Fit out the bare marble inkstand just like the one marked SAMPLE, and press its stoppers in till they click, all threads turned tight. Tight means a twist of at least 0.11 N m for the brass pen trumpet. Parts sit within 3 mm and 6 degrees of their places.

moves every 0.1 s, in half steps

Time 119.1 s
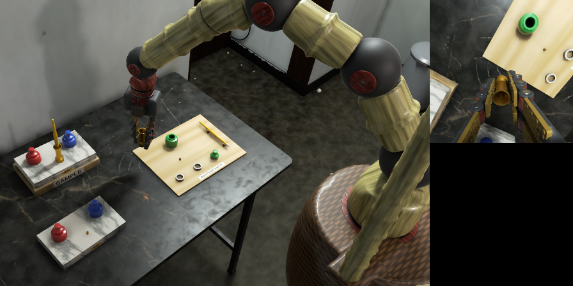C545 R472760499500600501598500482022e542619464

R473490424498450500500
R471494416500450500500
R469496414500448502500
R469498414500448502500
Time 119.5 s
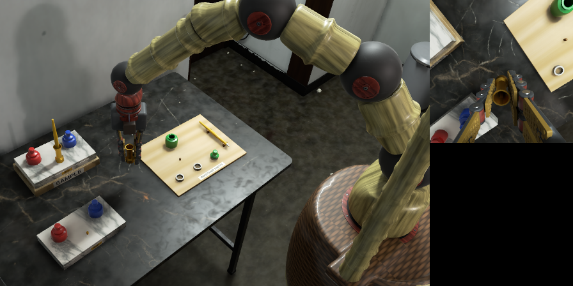C545 R465759481500600501598500521022e538618454

R469498416498450500500
R469498416498450500500
R471498416498450500500
R471498416500450502500
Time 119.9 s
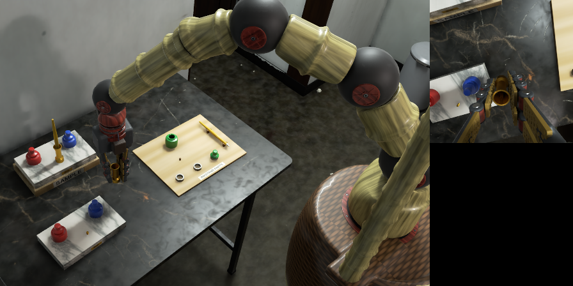C545 R457760463501600500583499555022e534619444

R469498414500450502500
R469500414500450500500
R469500416498450500500
R469502416498450502500
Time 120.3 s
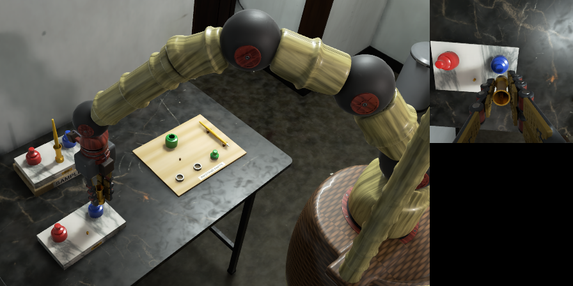C545 R450761444501600500556499583022e530622434

R471500418498452502500
R477500432500460500500
R484498452500472500500
R492496476498484502500
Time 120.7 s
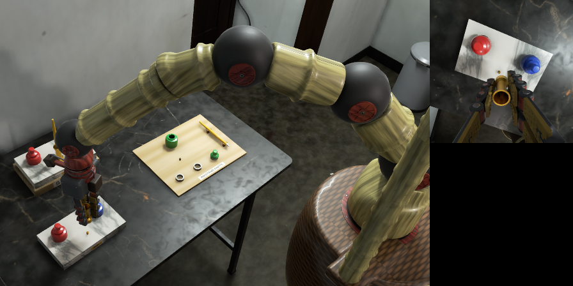C545 R445762431501600501533499594022e527625427

hold
hold
R504496500
R504498498
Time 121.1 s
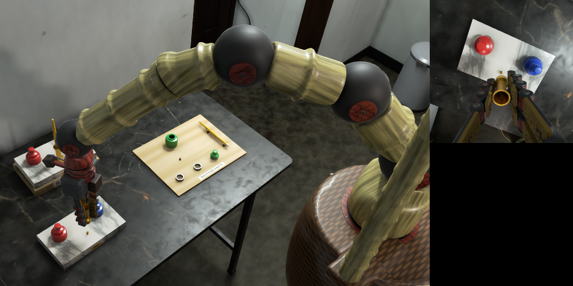C545 R444762431500600500532500595022e527625426

R502512498
R502528500
R504544500
R502546500
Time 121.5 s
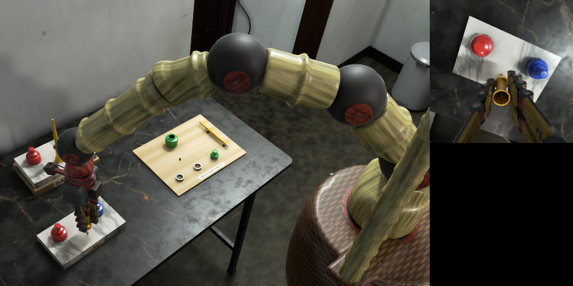C545 R444770431500600500532500595022e525629426

R504538500
R504522500
R504514500
R504512500
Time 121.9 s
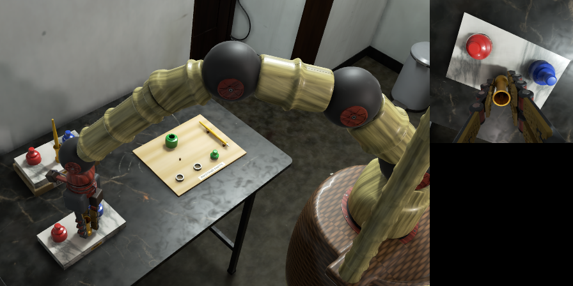C545 R444775431500600500532500595023e523634427

R504506500
hold
hold
R504504500500546500500
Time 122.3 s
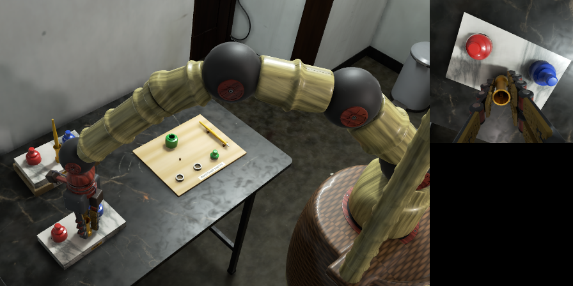C545 R444775431500600500535500594022e523634427

R504504500500592500500
R504502500500610498500
R504502500500612498500
R504502500500614500500
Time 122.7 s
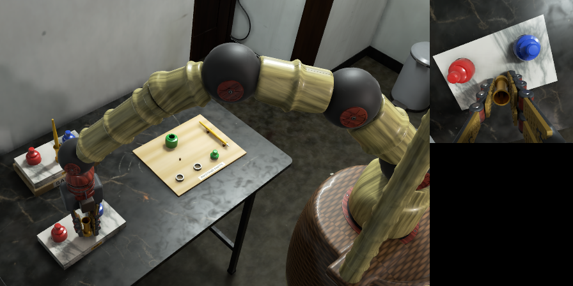C545 R444775431500600500592500539022e523635426

R504502500500612500500
R504502500500612500500
R504502500498612500500
R504502500498612500500
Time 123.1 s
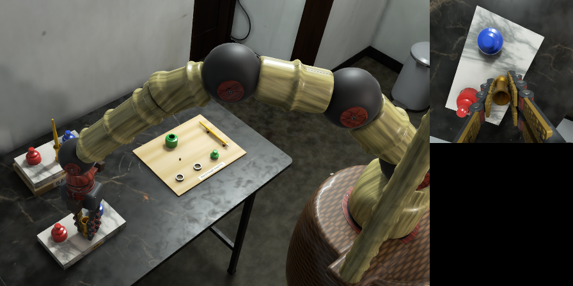C545 R444775431500600500591500459022e523635426

R504502500500614500500
R504502500500614500500
R504502500500612500500
R504502500500612500500
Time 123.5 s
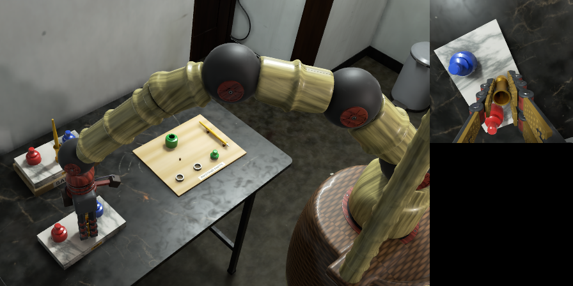C545 R444776431500600501531500405022e523635426

R504502500498612500500
R504502500498612500500
R504502500500612500500
R504502500500612500500
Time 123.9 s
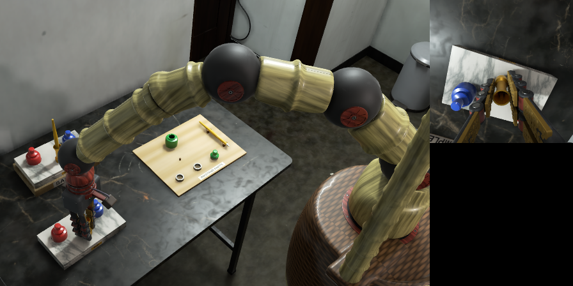C545 R444776431500600500451500413022e523635426

R504502500500614500500
R504502500500614500500
R504502500500612500500
R504502500500612500500
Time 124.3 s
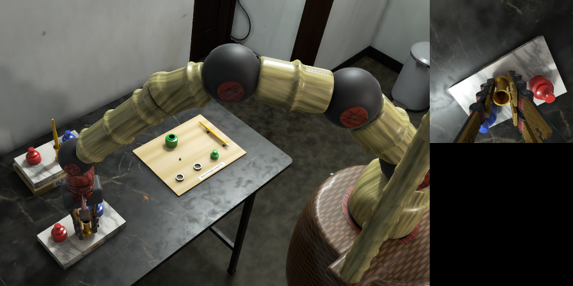C545 R444776431501600500403501477022e523635426

R504502500500612502500
R504502500500612502500
R504502500498612500500
R504502500498614500500
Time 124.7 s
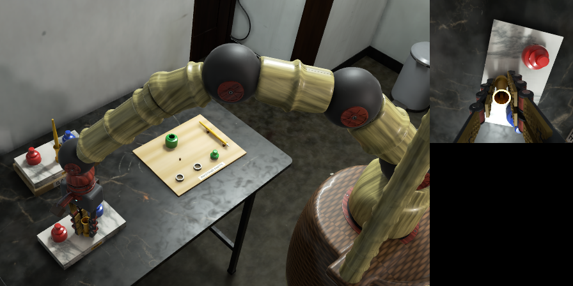C545 R444776431500600500417500556022e523635426

R504502500500614500500
R504500500500612500500
R504500500500604500500
R504500500500566500500
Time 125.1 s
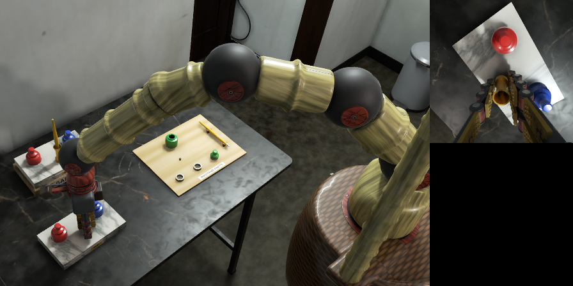C545 R444776431500600500480500598022e523635426

R504500500500526500500
hold
hold
R504502500500500500510
R504502500500500500507
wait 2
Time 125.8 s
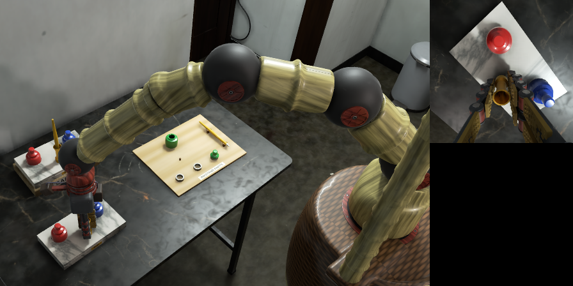C545 R444776431500600500485500599022e523635426

hold
hold
R502492500500492500500
R504492500500454500500
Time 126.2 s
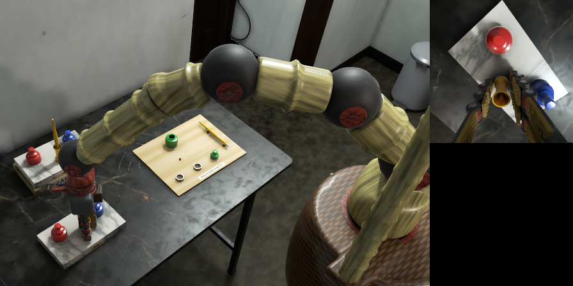C545 R444777431501600500482500598030e523635426

R502494500500412502500
R502496500500392502500
R502496500500388500500
R504496500502388500500
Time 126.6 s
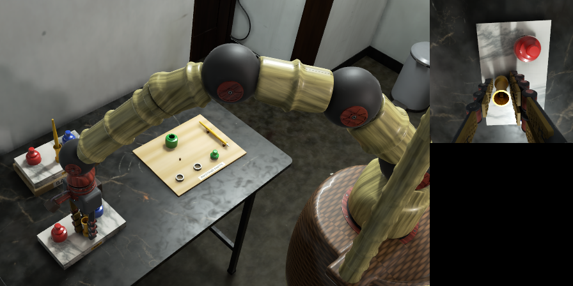C545 R444776431500600500421500562030e523635427

R504496500502388500500
R504496498500388500500
R502496500500390500500
R502496500500390500500
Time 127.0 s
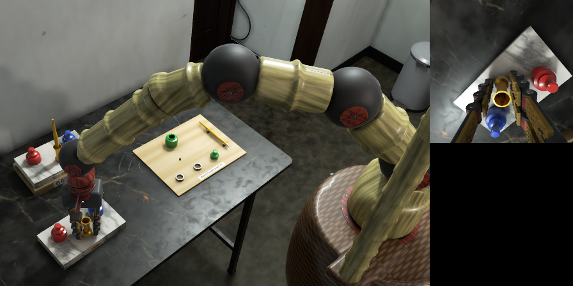C545 R444776431500600500401500483030e523635426

R502496500500388500500
R504496500500388500500
R504496500500388500500
R502496500500388500500
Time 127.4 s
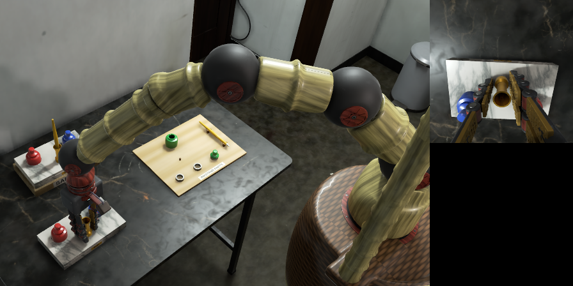C545 R445776431501600500447500416030e523635426

R502496500500388502500
R504496500500388502500
R504496500502388500500
R502496500502388500500
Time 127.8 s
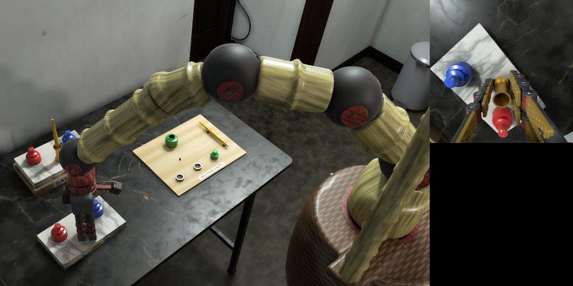C545 R445776431500600500527500404030e523635427

R502496498500388500500
R502496500500390500500
R504496500500390502500
R504496500500388502500
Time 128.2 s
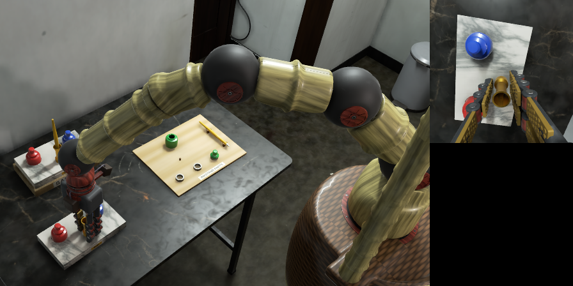C545 R444777431500600500589500455030e523635427

R502494500502388500500
R502496500502388500500
R502496498500388500500
R504496500500388500500
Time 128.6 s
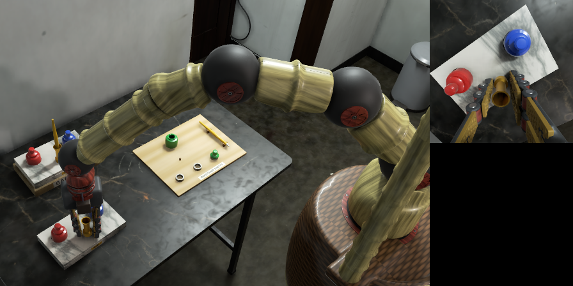C545 R444777431501600500593499536030e523636426

R502494500500388502500
R502496500500388502500
R502496500500396500500
R504496500500436500500
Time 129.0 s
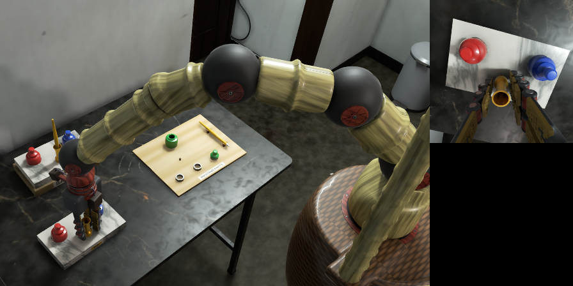C545 R444776431500600500537500593030e523635426

R502496500500476500500
hold
R504496500500500500488
hold
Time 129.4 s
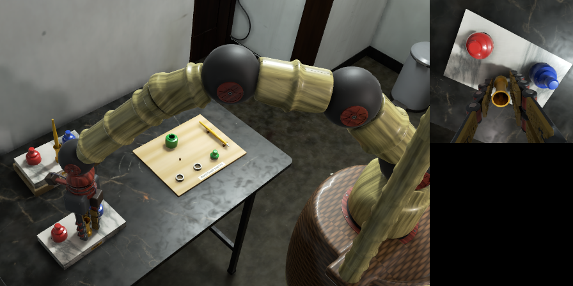C545 R445776431501600500527500596030e523636427

Re488502498
hold
R502496498
hold
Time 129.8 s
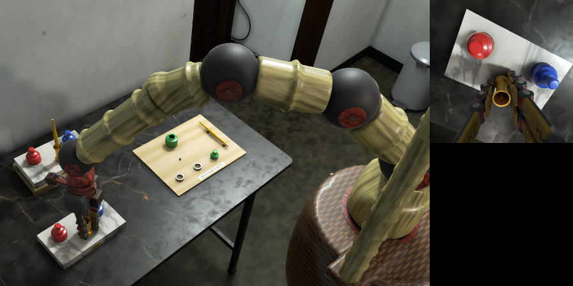C545 R444776431501600500527500596023e523635426

hold
hold
R504496500500508500492
R504496500500546500500
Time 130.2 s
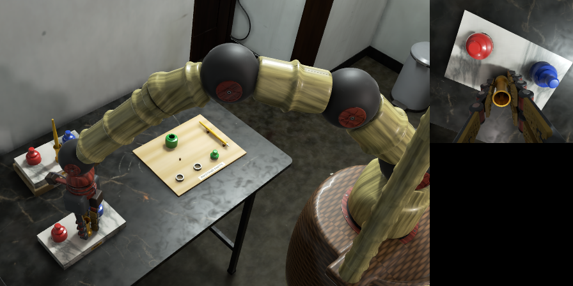C545 R444776431501600500533500594023e523635426

R504496500500588500500
R504496500500608500500
R504496500500612500500
R504496500500612500500
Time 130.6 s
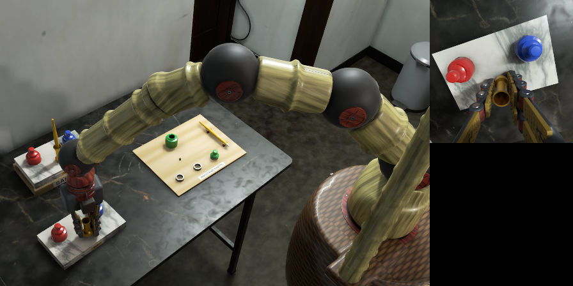C545 R444776431500600500591500542022e523635426

R504496500500612500500
R504496500500612500500
R504496500500612500500
R504496500500612500500
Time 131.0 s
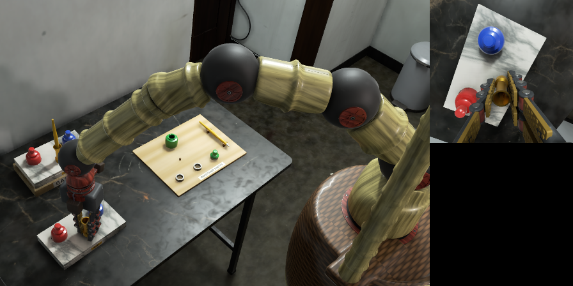C545 R444776431500600500592500461022e523635426

R504496500498612500500
R504496500498612500500
R506496500500612500500
R506496500500612500500
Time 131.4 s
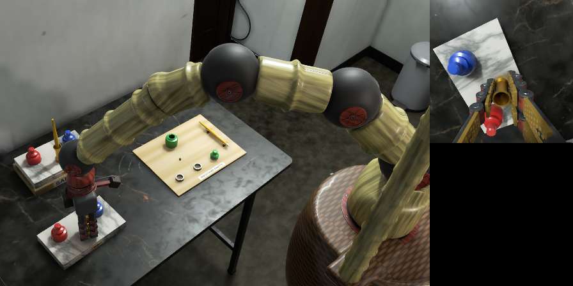C545 R444776431500600500533500406022e523635426

R504496500498612500500
R504494500498612500500
R504494500498612500500
R504494498498612500500
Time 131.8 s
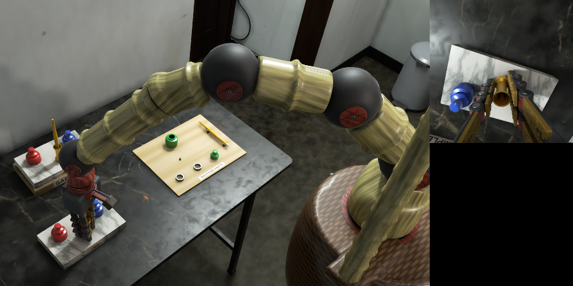C545 R444776431500600500452500412022e523635426

R504494498498612500500
R504494498498612500500
R504494498498612500500
R504494500498612500500
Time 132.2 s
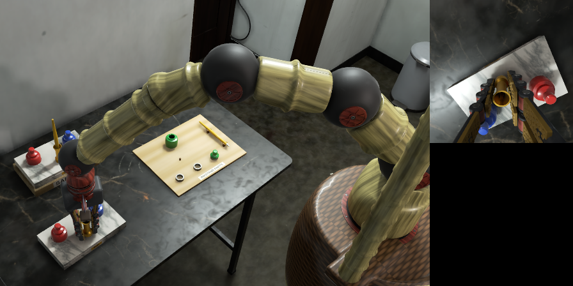C545 R444777431500600500403500477022e523635426

R504494500498612500500
R504494500500612500500
R502494498500612500500
R502494498500612500500
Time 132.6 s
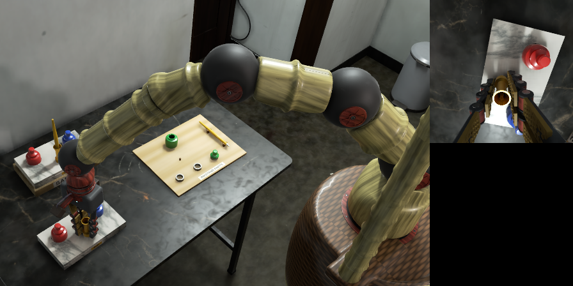C545 R444777431501600500418500557022e523635426

R502494500500612500500
R502494500500612500500
R502494500500604502500
R502494500500564502500
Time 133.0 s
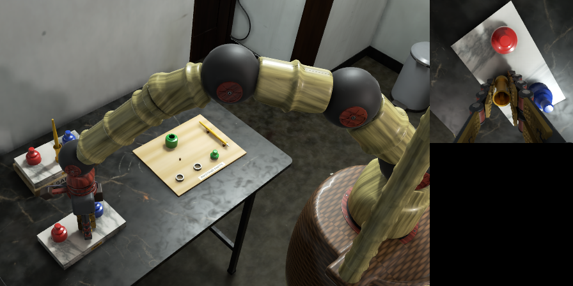C545 R444777431500600500480500598022e523635426

R502494500500524500500
hold
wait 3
R504492500
hold
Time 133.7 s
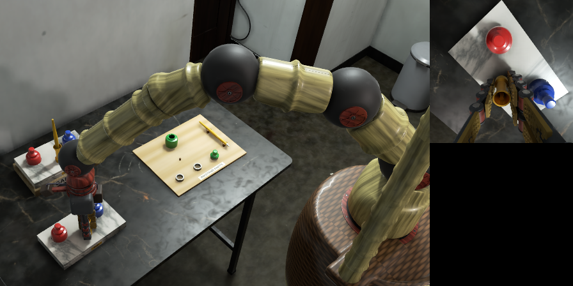C545 R444777431500600500485500599022e523635426

hold
R504492502500500500510
R504492502500500500508
Re490504502
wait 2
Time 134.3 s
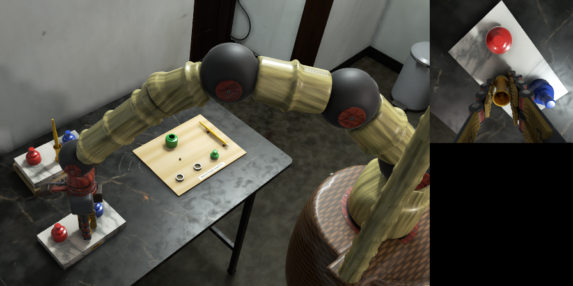C545 R444776431500600500485500599026e523634426

R504494500
R502498498
hold
R504498498500474500500
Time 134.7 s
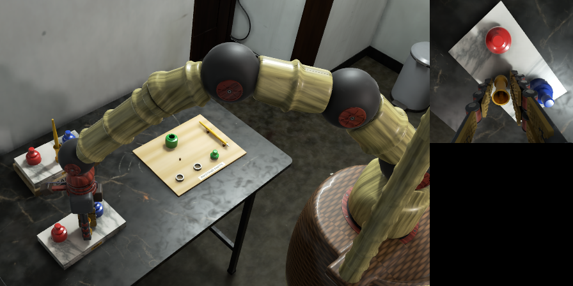C545 R444776431501600500485500599030e523635426

R504496500500430502500
R504496500500400502500
R504496500500390500500
R502496500500388500500
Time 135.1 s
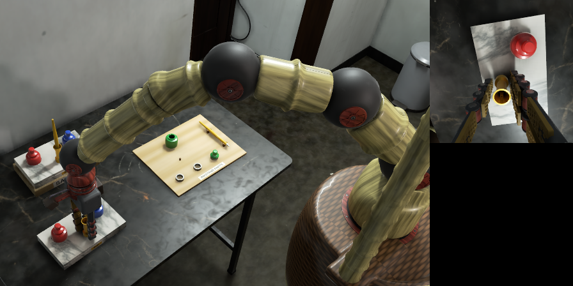C545 R445776431500600500428500570030e523634426

R502496500500388500500
R504496500502388500500
R504496500502388500500
R502496500500388500500
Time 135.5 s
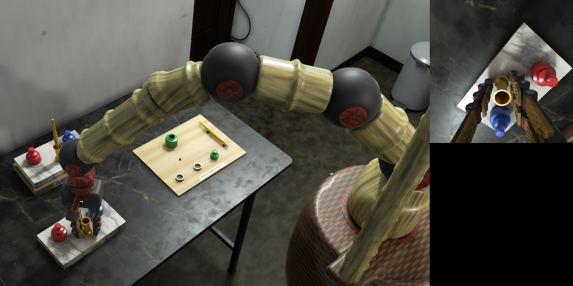C545 R445776431500600500400500493030e523634426

R502496500500388500500
R504496500500390500500
R504496500500390500500
R502496500500388500500
